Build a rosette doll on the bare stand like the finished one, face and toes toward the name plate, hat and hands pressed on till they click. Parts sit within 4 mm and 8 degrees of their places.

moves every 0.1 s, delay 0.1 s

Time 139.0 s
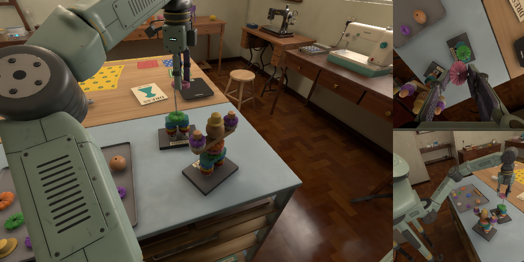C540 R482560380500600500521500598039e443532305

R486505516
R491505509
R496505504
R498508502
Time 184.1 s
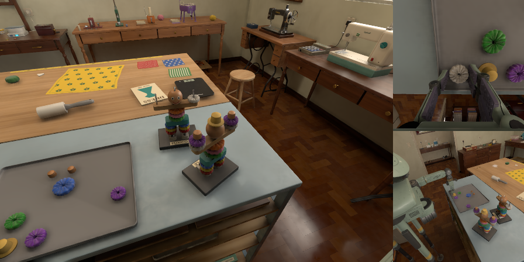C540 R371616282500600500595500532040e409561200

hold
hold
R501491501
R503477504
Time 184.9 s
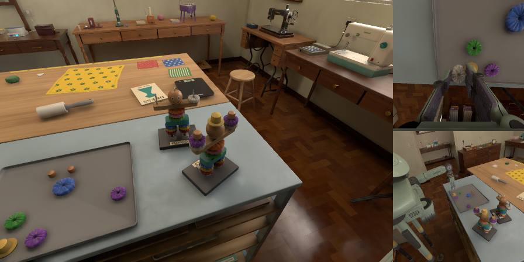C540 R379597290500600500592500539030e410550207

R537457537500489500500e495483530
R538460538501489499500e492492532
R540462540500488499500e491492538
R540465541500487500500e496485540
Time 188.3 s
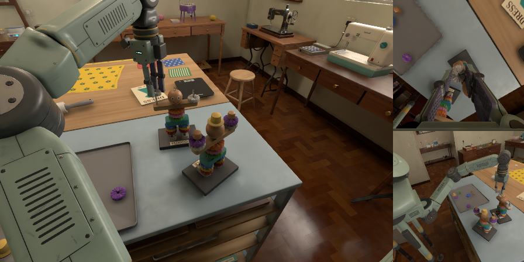C540 R462571381499600500537500593030e433538301

R500521501
R500515501
R500508500
R500503500
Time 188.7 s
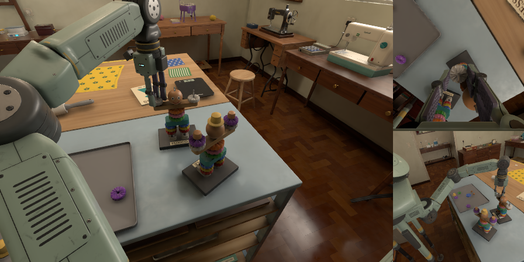C540 R462578382500600500537500593037e430540301

hold
hold
R500500500500500500511
hold
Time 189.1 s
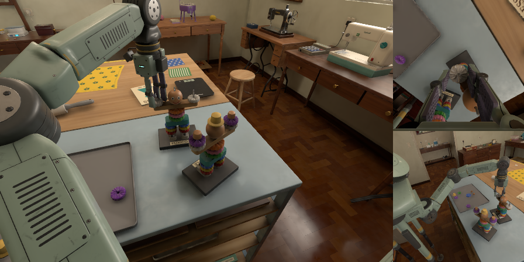C540 R462578382500600500537500593040e430540301

hold
hold
R500497500
R500485500
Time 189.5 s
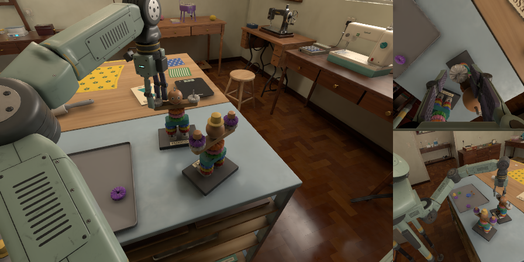C540 R462578382500600500537500593050e430540301

R499473498
R492471489
R484474477
R473484462
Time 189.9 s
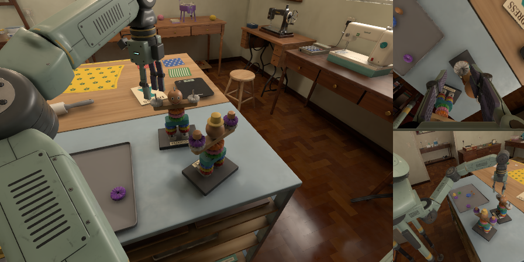C540 R457565375500600500537500593050e430535296

R467494452
R463502448e464503449
R463507448
R464512449
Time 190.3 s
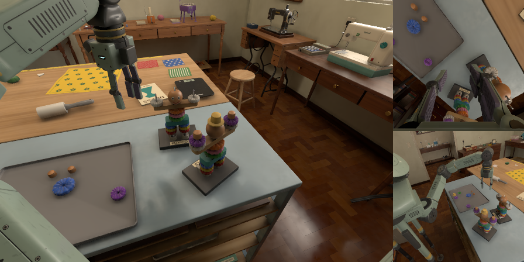C540 R442566353499600501537499593050e416535275

R465516448
R465519449
R464522449
R465525451e484523448
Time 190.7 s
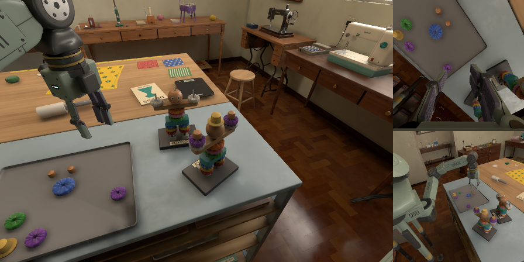C540 R429573334499600501537499593050e406541251

R465528451e486529448
R467530452e494522446
R467532453e503511442
R468533454e506513445
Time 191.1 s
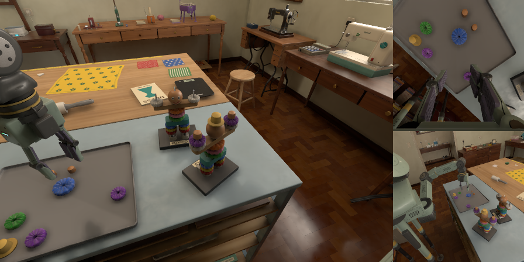C540 R414586313500600501537500593050e403550227

R470533456e511509448
R472533460e513507455
R477529466e510513464
R484524477
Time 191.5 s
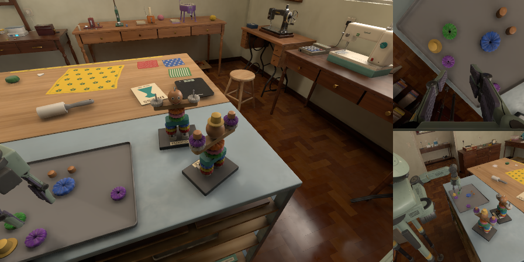C540 R402600296500600500537500593050e407556207

R490518486
R496509494
hold
hold
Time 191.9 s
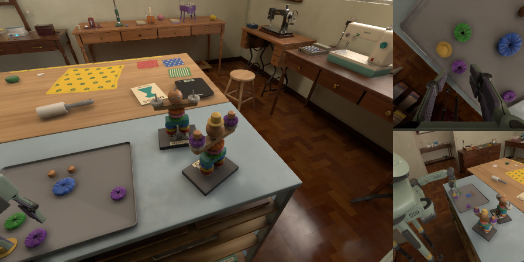C540 R400605292500600500537500593050e408559203

hold
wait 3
R500510500
R500519500
R501522500
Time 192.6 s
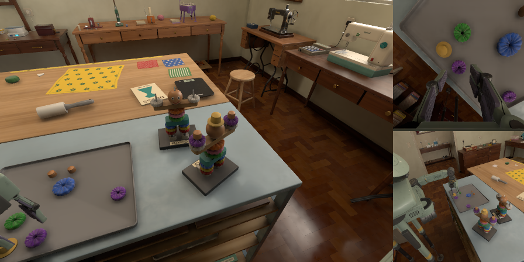C540 R400607292500600500537500593050e408560203

R500520500
R500516500
R500512500
hold
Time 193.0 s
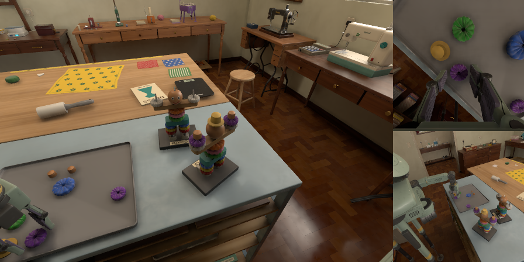C540 R400615292500600500537500593050e407564203

R500501500
R500500500
hold
R500500500500500500477
hold
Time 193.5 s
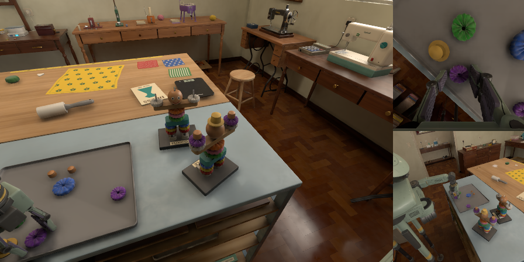C540 R400616292500600500537500593049e407564202

hold
hold
hold
hold
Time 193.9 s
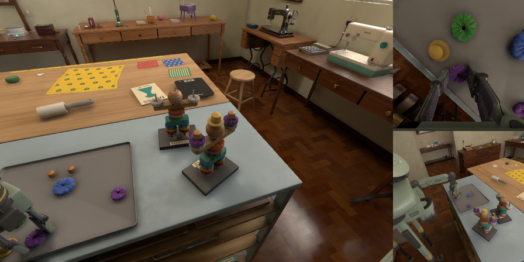C540 R400616292500600500537500593037e407564202

R500498500
R502486502
R507472505
R520462513
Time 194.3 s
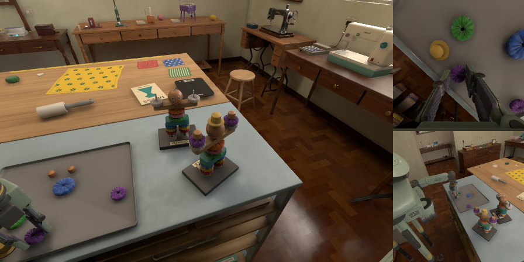C540 R401610293500600500537500593031e408561204

R533459521
R542462527500500499494
R546466529
R549469531
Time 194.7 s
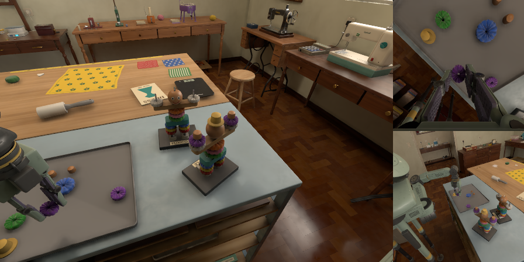C540 R421592305500600500537500593029e407548215

R549471532e500474543
R549474534500500500506e496486551
R548476536e497490556
R547479540500500499500e499494562
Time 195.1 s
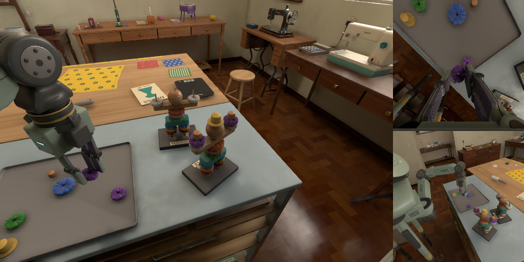C540 R439582318499600500537500593029e406540237

R546481542e505493563
R546483544e509498567
R544485544e516497564
R543486546e523492560
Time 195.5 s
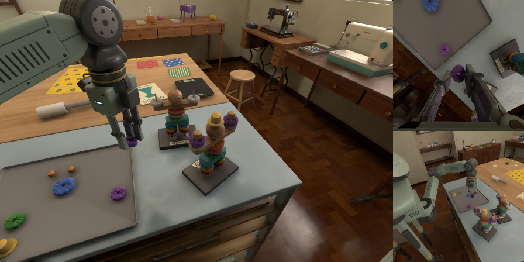C540 R459574337500600499537501593029e410538265

R543486548e527498562
R542488549e530501559
R541491550e537497554
R540491551e542494548
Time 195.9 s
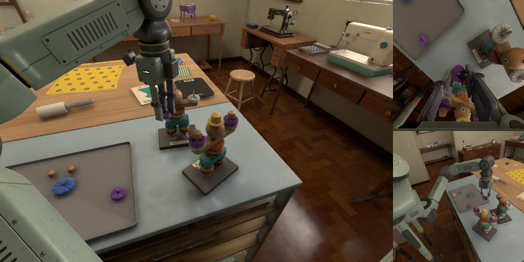C540 R477569358500600499537501593029e424536291

R539491551
R535493548
R530494542
R521496531
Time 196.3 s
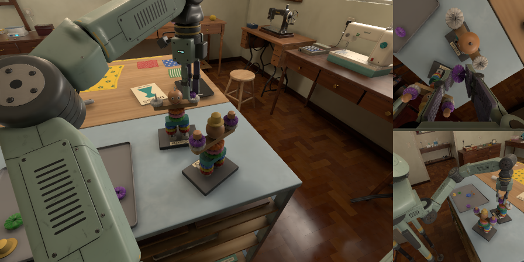C540 R493566377500600499537501593029e444535308

R514498522
R506499512
hold
hold
